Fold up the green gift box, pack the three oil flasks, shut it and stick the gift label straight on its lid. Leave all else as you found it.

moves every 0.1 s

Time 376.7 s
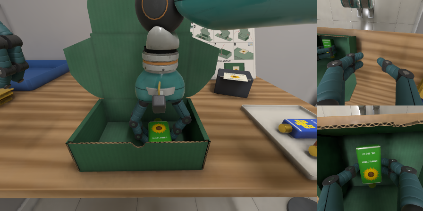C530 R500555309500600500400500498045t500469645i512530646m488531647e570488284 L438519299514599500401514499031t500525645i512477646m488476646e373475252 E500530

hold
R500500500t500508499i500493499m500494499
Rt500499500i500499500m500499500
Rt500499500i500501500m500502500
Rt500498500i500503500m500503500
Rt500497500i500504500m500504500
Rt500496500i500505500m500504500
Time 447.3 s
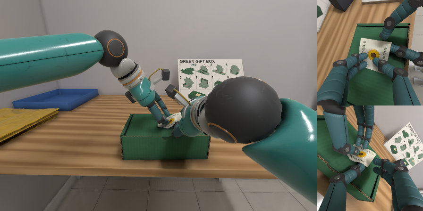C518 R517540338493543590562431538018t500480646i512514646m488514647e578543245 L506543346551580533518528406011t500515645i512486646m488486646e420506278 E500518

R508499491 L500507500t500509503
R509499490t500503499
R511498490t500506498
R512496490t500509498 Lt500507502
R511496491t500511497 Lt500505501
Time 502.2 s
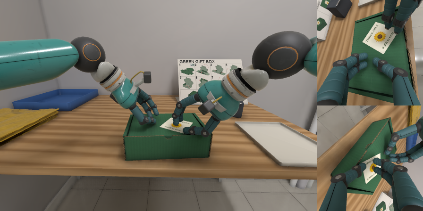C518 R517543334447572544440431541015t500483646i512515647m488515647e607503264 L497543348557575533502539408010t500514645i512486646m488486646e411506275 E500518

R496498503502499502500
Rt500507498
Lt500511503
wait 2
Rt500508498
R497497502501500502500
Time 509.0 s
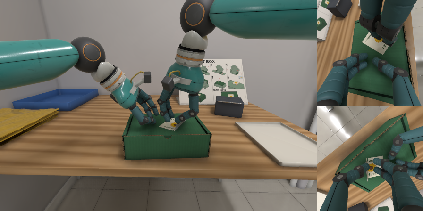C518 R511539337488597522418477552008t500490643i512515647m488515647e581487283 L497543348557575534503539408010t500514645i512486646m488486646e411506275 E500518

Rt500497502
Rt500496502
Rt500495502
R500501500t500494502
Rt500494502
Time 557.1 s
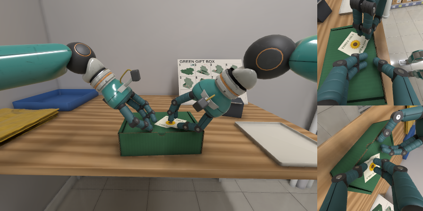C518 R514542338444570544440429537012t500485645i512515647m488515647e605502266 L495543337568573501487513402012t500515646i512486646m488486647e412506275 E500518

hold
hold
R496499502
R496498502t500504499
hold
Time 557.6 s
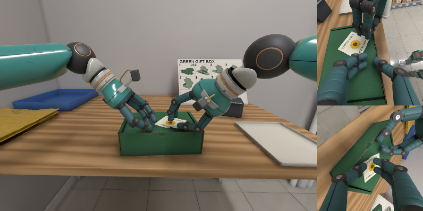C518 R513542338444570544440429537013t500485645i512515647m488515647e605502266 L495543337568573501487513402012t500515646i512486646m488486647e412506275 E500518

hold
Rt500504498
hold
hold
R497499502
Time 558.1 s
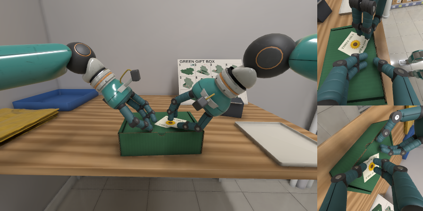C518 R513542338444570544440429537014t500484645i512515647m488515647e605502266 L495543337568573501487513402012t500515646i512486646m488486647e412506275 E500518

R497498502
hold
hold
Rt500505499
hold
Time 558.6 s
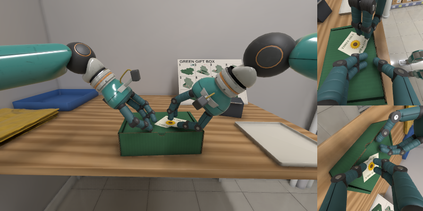C518 R513541338444570544440429537014t500484645i512515647m488515647e605502266 L495543337568573501487513402012t500515646i512486646m488486647e412506275 E500518

hold
R497499502
R497498503
hold
hold
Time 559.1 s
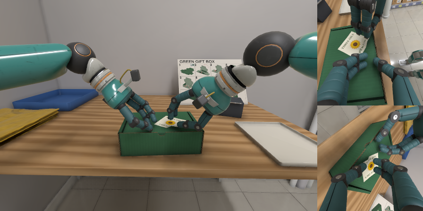C518 R513541339444570544440429537014t500483646i512515647m488515647e605502266 L495543337568573501487513402012t500515646i512486646m488486647e412506275 E500518

hold
R497499503
hold
R497499503
R497499503 Lm500499501
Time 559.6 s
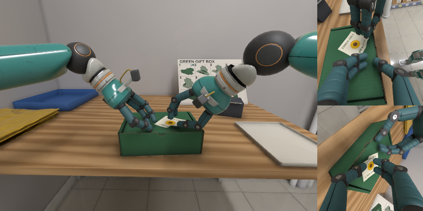C518 R513541339444570544440429537014t500483646i512515647m488515647e605502267 L495543337568573501487513402012t500515646i512486646m488486647e412506275 E500518

hold
hold
R498499504498499503500
R498499505495499504500t500506499
R498499505496500503500
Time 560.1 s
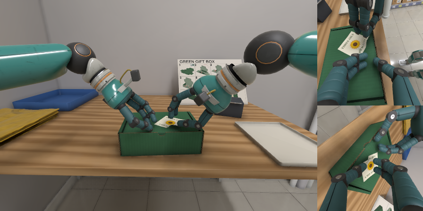C518 R514540339442570542442429539014t500484646i512515647m488515647e604501267 L495543337568573501487513402012t500515646i512486646m488486646e412506275 E500518

R497499504
R497499503500500502500t500505498
hold
Rt500505498
R496500503 Lm500500502
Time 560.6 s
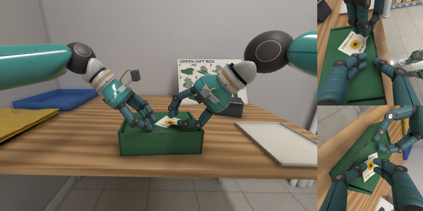C518 R514540339441570539443429541013t500485645i512515647m488515647e604501267 L495543337568573501487513402012t500515646i512486646m488486646e412506275 E500518

hold
R497500504498500502500
R498499505495500504500t500504499
R498499505496500504500t500503499 Lm500500501
R497499504
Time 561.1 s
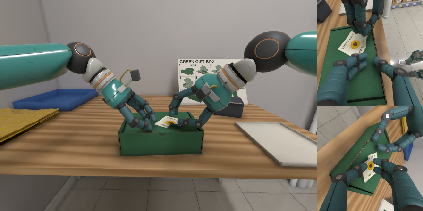C518 R514540340439570536445429545013t500485645i512515647m488515647e604501267 L495543337568573501487513402012t500515646i512486646m488486647e412506275 E500518

hold
R496500503500500501500
hold
Rt500503500
hold
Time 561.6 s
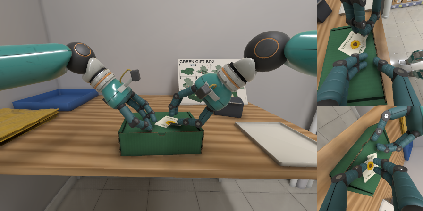C518 R514540340438570535446429546013t500485645i512515647m488515647e604501267 L495543337568573501487513402012t500515646i512486646m488486647e412506275 E500518

R497500504499500502500t500503500
R497500505497500503500t500503499
R497500505497500503500
hold
hold
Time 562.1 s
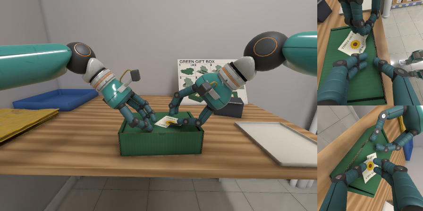C518 R514539340436570532448430549014t500484645i512515647m488515647e603501268 L495543337568573501487513402012t500515646i512486646m488486647e412506275 E500518

R496501504
R496500504
Lm500500501
hold
R496501504 Lm500500501
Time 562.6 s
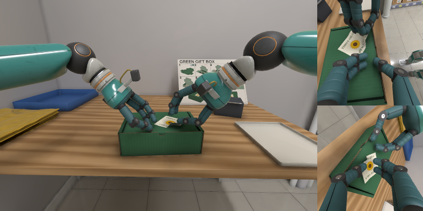C518 R514539341436570532448430549014t500484645i512515647m488515647e603501268 L495543337568573501487513402012t500515646i512486646m488486647e412506276 E500518

Lm500499500
Lm500499500
R496500504500500500500 Lm500500501
R496500504499500499500 Lm500501501
R496500504
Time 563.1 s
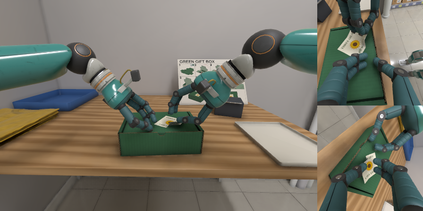C518 R514539341437571532447431549013t500485645i512515647m488515647e602501269 L495543337568573501487513402012t500515646i512486646m488485646e412506275 E500518

hold
R497502503
Rt500501501
Rt500500501
R497502503500500500500t500499501
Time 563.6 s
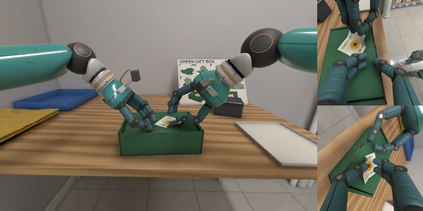C518 R513538341437571531447431549011t500487645i512515647m488515647e602501269 L495543337568573501487513402012t500515646i512486646m488485646e412506276 E500518

R496501503500499499500t500498501
Rt500497501 Lm500501502
R497502502500500500500 Lm500502502
Rt500498501
Rt500498501
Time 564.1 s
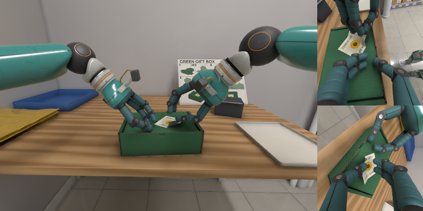C518 R513538341438572531446432549013t500485645i512515647m488515647e601500270 L495543337568573501487513402012t500515646i512486646m488486647e412506276 E500518

R498502503500500500500
R497502503499500498500t500498501
R497502503498500496500 Lm500501500
R496502504497500496500t500498501
R496501504497500496500
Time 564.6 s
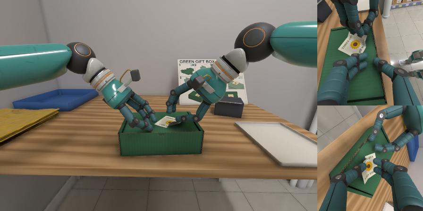C518 R513538342441576529443436551015t500483646i512515647m488515647e599498272 L495543337568573501487513402012t500515646i512486646m488486647e412506275 E500518

R496501503498500497500
R496502503499500498500t500501500
Rt500502500
Rt500503500
hold
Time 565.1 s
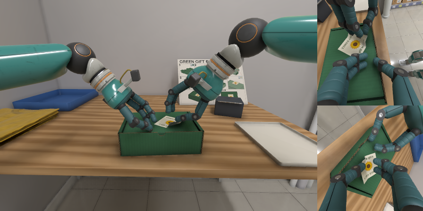C518 R512538342444578527440439553017t500481646i512515647m488515647e597496274 L495543337568573501487513402012t500515646i512486646m488486647e412506276 E500518

Rt500504499
R497502502500500500500t500504499
R496502503499500498500t500505499
R495502503498500497500
R495502503498500496500t500504499 Lm500501501
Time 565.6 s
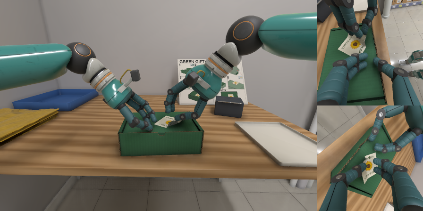C518 R512537342446580525439442554014t500484646i512515647m488515647e595495275 L495543337568573501487513402012t500515646i512486646m488486646e412506275 E500518

R495502503497500496500
R495502503498500497500
R496502502499500498500
hold
Rt500499501
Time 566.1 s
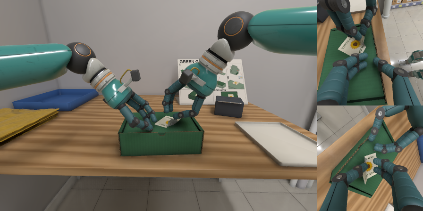C518 R511537343451584523436447555012t500486645i512515647m488515647e592493277 L495543337568573501487513402012t500515646i512486646m488486647e412506275 E500518

hold
hold
Rt500498501 L500507499
L501504500
L501502501
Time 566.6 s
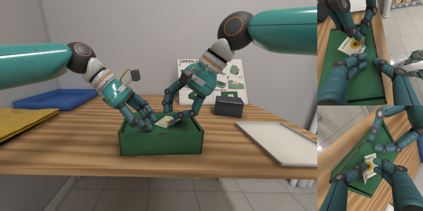C518 R511537343451584523436447555013t500485645i512515647m488515647e592493277 L495543337568573500487513402011t500515646i512486646m488486647e412506276 E500518

L501501501
Rt500498501 L501499501
Rt500497501 L501497500m500499500
L500496500
L499496501
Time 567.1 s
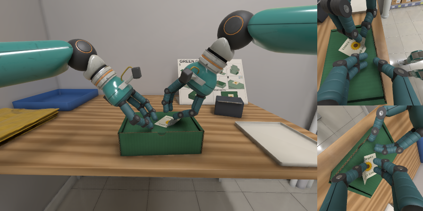C518 R511537343450584523436447555014t500484646i512515647m488515647e592493277 L495542337568573500487512402011t500515646i512486646m488486647e412505276 E500518

Rt500498500
hold
L500502500
hold
hold
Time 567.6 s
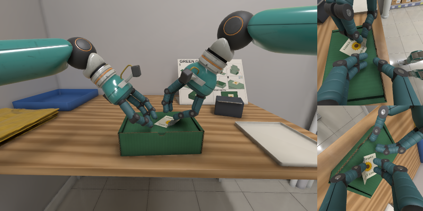C518 R511537343450584523436447555015t500483645i512515647m488515647e592493277 L495541337568573500487512402012t500515646i512486646m488486647e412505276 E500518

Rt500499501
L500502500
L501503501
Rt500500501
hold
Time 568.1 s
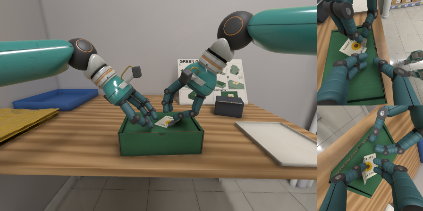C518 R511537343450584523436447555015t500483646i512515647m488515647e592493277 L495541337568573499486512402012t500515646i512486646m488486647e413505276 E500518

hold
L499501500
L500499500501498499500t500508500i500492501m500492500
L501497499502495498500t500516500i500483501m500484500
Rt500499500 L501496499504492497500t500522499i500477500m500477499
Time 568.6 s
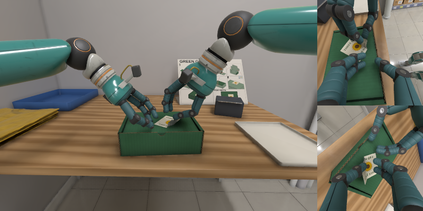C518 R511537343450584523436447555014t500484646i512515647m488515647e592493277 L496541337569572503490514401026t500522646i512479647m488479647e411506275 E500518

L501496498505489496500t500517500
L502496498506488495500
L503497498507487494500m500496500
L503499498507486494500t500501500
L503500497508485493500
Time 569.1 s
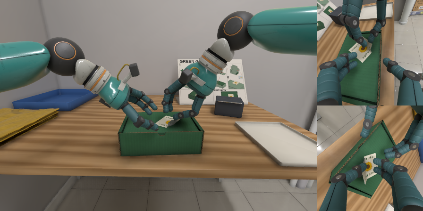C518 R511537343450584523436447555014t500484645i512515647m488515647e592493277 L497538337572564528515525404060t500539646i512462647m488462646e402511268 E500518

L503501496508484493500
L504502496508484493500
Rt500499501 L506503497508484493500
L506504498508484493500
L506504499508484493500
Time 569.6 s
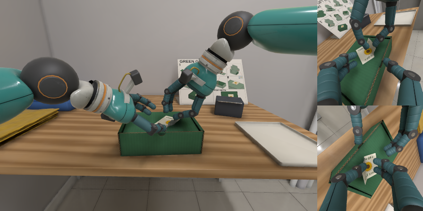C518 R511537343450584523436447555014t500484645i512515647m488515647e592493277 L499538336566548558546534418060t500539646i512462647m488462647e402525257 E500518

L506505499508485494500
L507505501508486495500
L508506504507487495500
L509507504506489496500
L507506504505491497500
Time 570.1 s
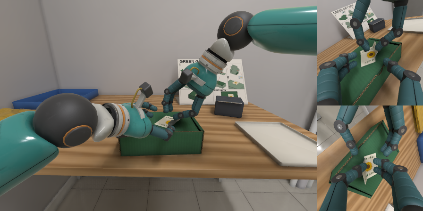C518 R511537343450584523436447555014t500484645i512515647m488515647e592493277 L503540337553533578569537437060t500539646i512462647m488462647e417543245 E500518

L505505503503493497500
L503503502502496498500
hold
L500502501
hold
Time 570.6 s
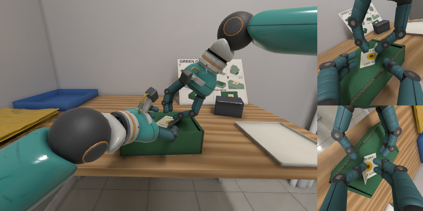C518 R511537343451584523436447555014t500484646i512515647m488515647e592493277 L504540338549528582574537444059t500538646i512462647m488462647e423547241 E500518

hold
L502502503t500502500
L503502506e502498506
L503502508e503497507
L503502509e504497507
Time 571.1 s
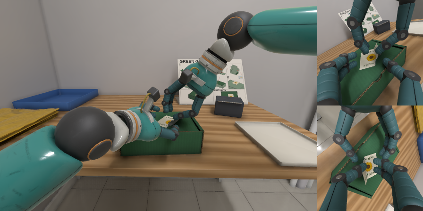C518 R511537343451584523436447555014t500484646i512515647m488515647e592493277 L505541340549528582574537443059t500539645i512462647m488462647e424546243 E500518

L504502509e505497507
L504501508e504497506
L503501508t500502500e504498505
L502501507e503498505
L501501506e502498504
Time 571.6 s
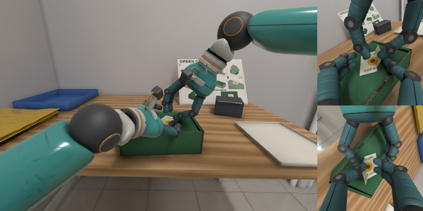C518 R511537343451584523436447555014t500484646i512515647m488515647e592493277 L507541343549528582574537443060t500539645i512462647m488462647e426545246 E500518

L500501505e502499503
Rt500498500 Le502499501
hold
hold
hold
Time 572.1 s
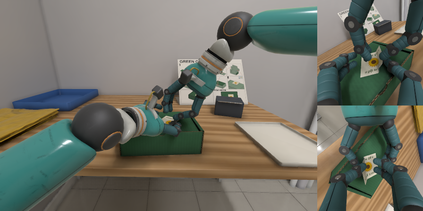C518 R511538343450584523436447555015t500483645i512515647m488515647e592493277 L507541344549528582574537443061t500540645i512462647m488462647e426544246 E500518

Rt500497501i500502500m500502500
L499502502t500500501
R500501501
R501501500 L498501503
R502499500 L498502503500499501500
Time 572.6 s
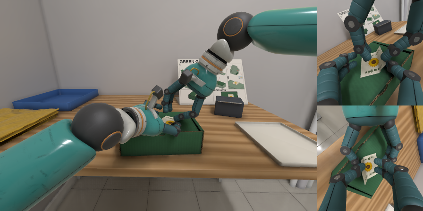C518 R511538343451584523436447555019t500481646i512517647m488517647e592493277 L507541345549528582574537443061t500540646i512462647m488462647e426544246 E500518

R502497499t500501500 Lt500500499
R503496498 L499502501
R504496498 Lt500499499
R507497501502499499500
R509499504505498499500 Lt500499500
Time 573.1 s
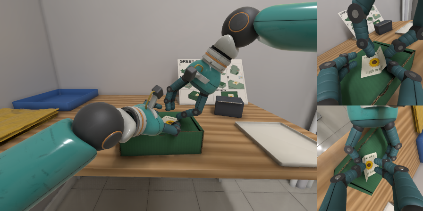C518 R513536342451584524435447554018t500481646i512517647m488517647e595492276 L507541345549528583574537444060t500540645i512462647m488462647e426544246 E500518

R510504505507497499500
R510509506507497500500
R509512505506497500500
R506511504505498499500e506503497
R503508503e503500498
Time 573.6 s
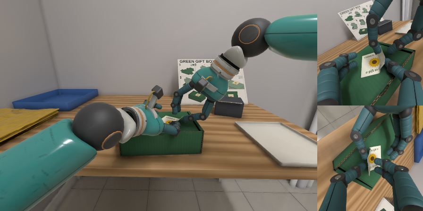C518 R518540345450581531432442544018t500482646i512517647m488517647e598495273 L507541345549528583574537444060t500539645i512462647m488462647e426544246 E500518

R501504502501499500500 Lt500500501
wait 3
R500500500
Lt500501500
hold
R500500500
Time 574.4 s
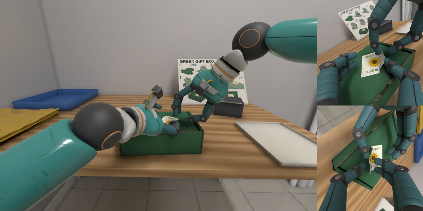C518 R518541345450581531432441543018t500482646i512517647m488517647e599495273 L507541345549528583574537444059t500538646i512462647m488462647e426544246 E500518

hold
R500499500
hold
R500500500 Lt500502499
hold
R498502501499500499500
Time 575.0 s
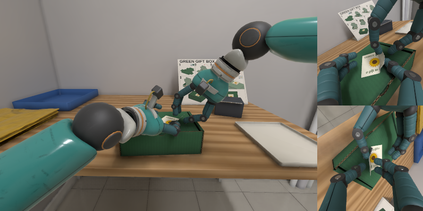C518 R518541345450581531431442543018t500482646i512517647m488517647e599495273 L507541345549528583574537444060t500539645i512462647m488462647e426544246 E500518

R494503502498500496500
R491504503497500495500
R492504504496500494500 Lt500502501
R494503504496501494500
R494502503497501495500
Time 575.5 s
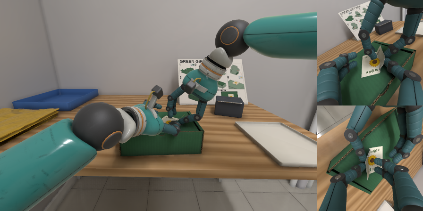C518 R515542347459587526427451547018t500482646i512517647m488517647e591493277 L507541345549528583574537444060t500539645i512462647m488462647e426544246 E500518

R495502502498500496500
R496501502
R498501502499500499500
Rt500500499
hold
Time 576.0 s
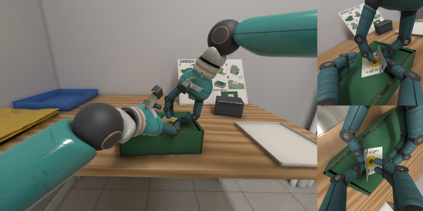C518 R513543347461589524425454548018t500482645i512517647m488517647e587491279 L507541345549528583574537444060t500539645i512462647m488462647e426544246 E500518

R500500500
hold
R501501500500500499500t500504501i500494500m500495500
R503502499
R504503498499500499500t500504500i500494499m500495500
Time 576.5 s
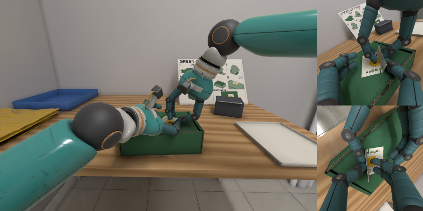C518 R514543347462589524425455548011t500485646i512512647m488513647e588491279 L507541345549528583574537444060t500539645i512462647m488462647e426544246 E500518

R504503498t500506500i500494500m500495500
R503502498t500506500i500494500m500495500
R501501499t500505500i500495500m500495500
Rt500505500i500496500m500494500
Rt500506497i500494497m500495498
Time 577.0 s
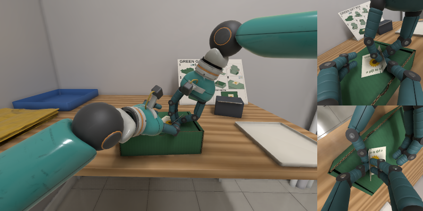C518 R515544346463590524424456548000t500491646i512506647m488507647e589492279 L507541345549528583574537444060t500539645i512462647m488462647e426544246 E500518

Rt500517490i500486492m500488493
Rt500526482i500478487m500480488
Rt500528482i500477487m500479488
Rt500526483 Lt500502500
hold
Rm500479488 L500501499
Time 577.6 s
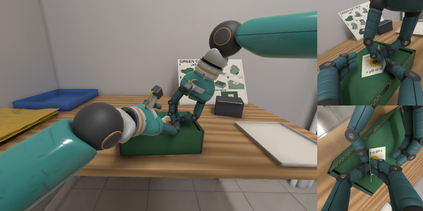C518 R515544347462590524424456548000t500494644i512505646m488506646e588492279 L507541345549528583574537444060t500539645i512462647m488462647e426544246 E500518

L499501496
L498501493
L496501490
L494499487
L493497486e488502493
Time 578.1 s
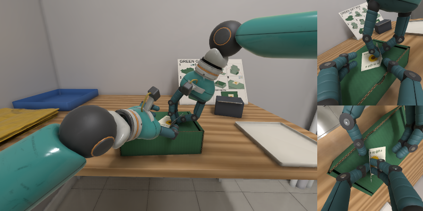C518 R515544346462590523424456548000t500494644i512505646m488506646e589492279 L504541340548529583574537444061t500540645i512462647m488462647e424546243 E500518

L494496488e489501495
L495495492t500500501e493501496
L498496496t500499500
hold
L500500500
